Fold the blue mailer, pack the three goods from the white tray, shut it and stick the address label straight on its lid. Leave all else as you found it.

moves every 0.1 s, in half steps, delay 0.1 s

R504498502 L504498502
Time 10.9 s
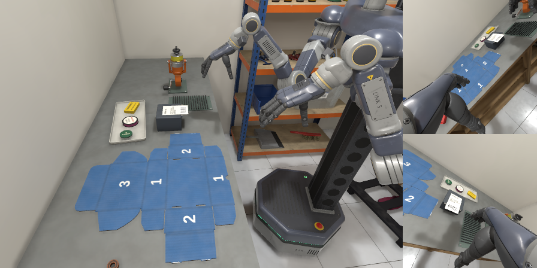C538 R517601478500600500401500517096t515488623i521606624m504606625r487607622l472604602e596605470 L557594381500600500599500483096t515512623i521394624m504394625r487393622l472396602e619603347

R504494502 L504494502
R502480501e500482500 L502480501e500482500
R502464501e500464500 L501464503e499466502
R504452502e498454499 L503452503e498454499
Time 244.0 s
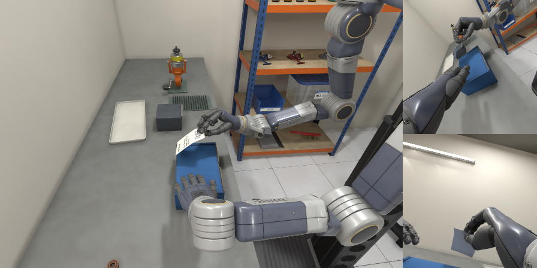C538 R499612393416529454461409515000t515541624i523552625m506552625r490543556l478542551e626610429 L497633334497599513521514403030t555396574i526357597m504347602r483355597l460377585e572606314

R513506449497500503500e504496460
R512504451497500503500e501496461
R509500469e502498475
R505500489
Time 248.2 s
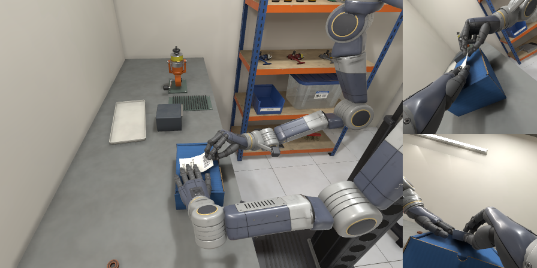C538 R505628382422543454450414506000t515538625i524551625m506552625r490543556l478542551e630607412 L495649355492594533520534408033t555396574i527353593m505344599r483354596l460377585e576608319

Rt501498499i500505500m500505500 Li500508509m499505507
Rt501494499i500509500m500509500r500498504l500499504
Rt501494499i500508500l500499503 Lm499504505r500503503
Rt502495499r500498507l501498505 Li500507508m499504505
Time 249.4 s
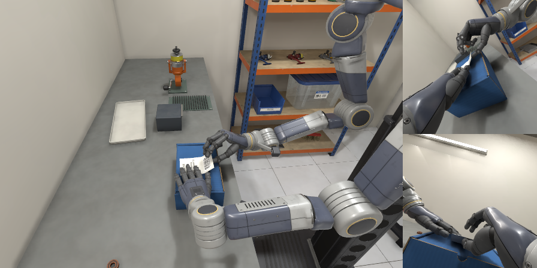C538 R505628382422542454450414506021t515527624i524563626m506563625r490541566l478540558e630607412 L495649356492594533520534408029t555396574i527358598m504347603r482356598l460377585e576608319

R550494504503498499500t502504499l500499501 Li500505505m499503502
R560494506510494498500t500502500 Lm499503501
R556498511516490494500t499500500 Lm499502500
R544504514523486492500 Li500504504m500501500
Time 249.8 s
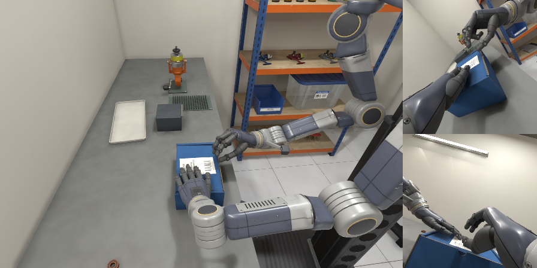C538 R515627383423545454449414502017t516531624i524563626m506563625r490540566l479539559e638603410 L495649356492594533520534408029t555396574i527358598m504346602r482356598l460377585e576608319

R530510515527484492500t499499500 Lm500503501
R524512515530484491500e515500546 Li500504505m500505503
R521518513530484491500 Lr500503504
R509542508525486493500 Li500505506m500503503
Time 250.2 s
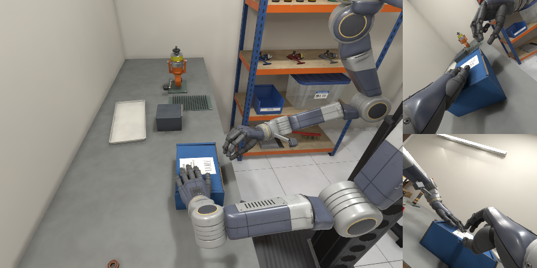C538 R523630386432559456445420479018t515530624i524563626m506563625r490540566l479539559e644601417 L495649356492594533520534408029t555396574i527357597m504347599r482355597l460377585e576608319

R496564500517490496500 Li500505505r500503504
R482552490508494497500 Lm500502504
R476526485 L504510500
R483510493 L519510502i500504505m500503504r500503503
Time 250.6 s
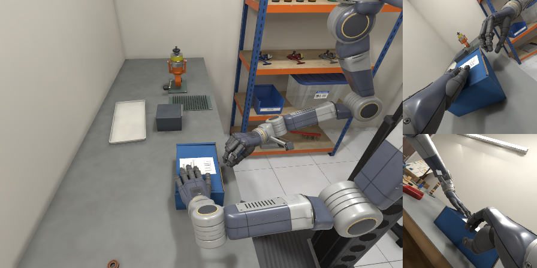C538 R522641386438567459444425464018t515530624i524563626m506563625r490540566l479539559e640604421 L495649356492594533520534408029t555396574i527357597m504347600r482354597l460377585e576608319

L534510502m500503504r500502503
L544510504i501504504m501504505r501503503
L547510503i502505505m502504505r502502503
L547510503i502504504m502504505r502502502
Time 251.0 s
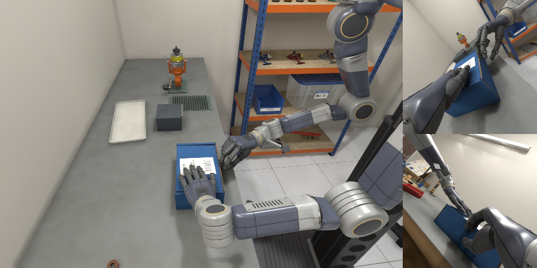C538 R520642385438567459444426464018t515530624i524563626m506563625r490540566l479539559e638605421 L499649356492594533522533408030t555396574i525357597m503346600r481354597l460377585e581609320

L547510503m502504506
L544510504i503504504m503504506r502503504
L542512503r502503504
L530512502i503503503r502502502
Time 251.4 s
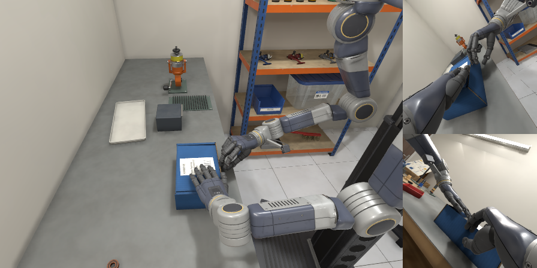C538 R520642385438567459444426464018t515530624i524563626m506563625r490540566l479539559e638605421 L508649356492594532522533408030t555396574i526358598m503346601r481355598l460377585e589611321

L517510501m503503503
hold
Li502502502m503503504r503502501
R506498502t500496500i500504500m500504500 L509506499m502505505r503502501
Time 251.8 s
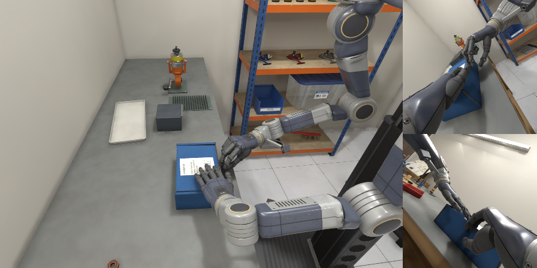C538 R520642385438567459444426464018t515530624i524563626m506563625r490540566l479539559e638605421 L510649356492594533522534408030t555396574i527358598m504346601r481355598l460377585e592612322

R522490509t500488500i500513500m500512500 L509482499m502504504r503502501
R538482523t500480500i500520500m500520500 L509456493m502503503r503501500
R536464548t500479500i500521500m500521500 L515444470i499499499m500501501r501498496
R527448570 L521448446i498497498m498498498r499497496
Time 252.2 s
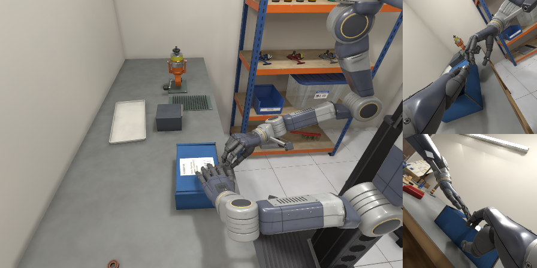C538 R524640388438567460444426464042t515519625i524575626m506576625r490540566l479539559e642603420 L512645356493595531521532407027t555396574i529359600m506349605r484359602l460377585e592612321

R517442581 L526456435r498497496
R514442584e508496508 L526460429i499499499m499498498r498497496
R513440586 L527462427i500500499
R513440586 L526462429
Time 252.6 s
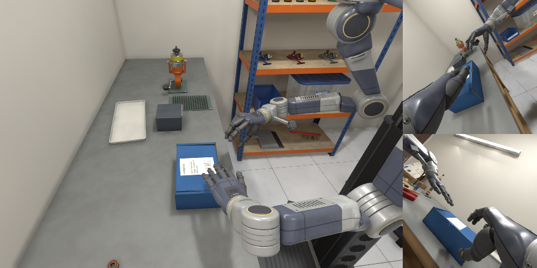C538 R529628405438567460444426463069t515505624i524589626m506589625r490540566l479539559e647601421 L517635342493595530521531407029t555396574i527357597m505347603r483359602l460377585e593612321

R511440585 L528462429
R512444579 L526466433
R508466547 L515480459
L505492487
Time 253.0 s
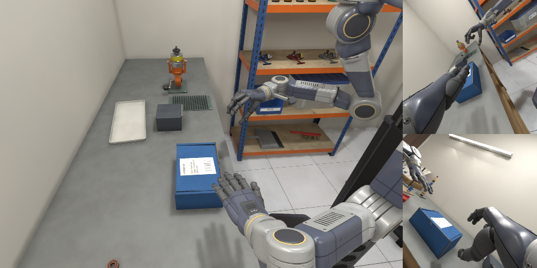C538 R531615424438567459444426463069t515504624i524589626m506589625r490540566l479539559e643603420 L522627326493595530521531407030t555396574i527357596m505347602r483358602l460377585e590611319

R502498501
hold
hold
L502500501
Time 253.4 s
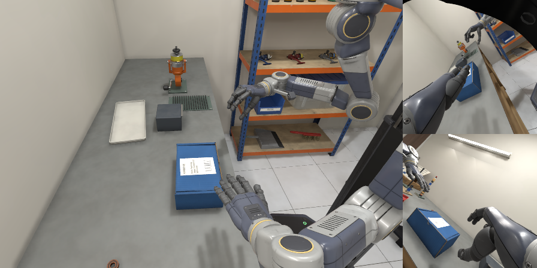C538 R532613426438567459444426464069t515504624i524589626m506589625r490540566l479539559e642603420 L523626324493595530521531407030t555396574i527357596m505347602r483358602l460377585e589611318

hold
hold
hold
hold
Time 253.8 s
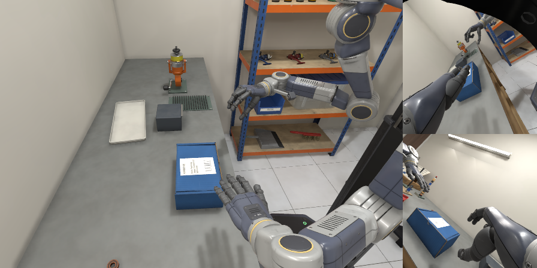C538 R532613425438567459444426464069t515504624i524589626m506589625r490540566l479539559e642603420 L523626324494595530521531407030t555396574i527357596m505347602r483358602l460377585e589611318

hold
hold
hold
hold
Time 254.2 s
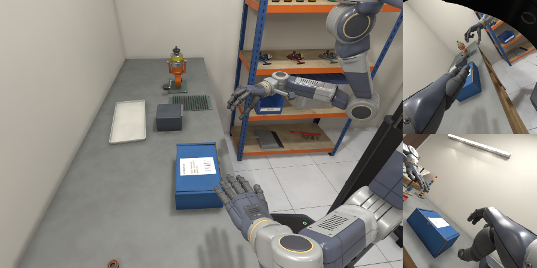C538 R532613425438567459444426464069t515504624i524589626m506589625r490540566l479539559e642603420 L523626324494595530521531407030t555396574i527357596m505347602r483358602l460377585e589611318

done
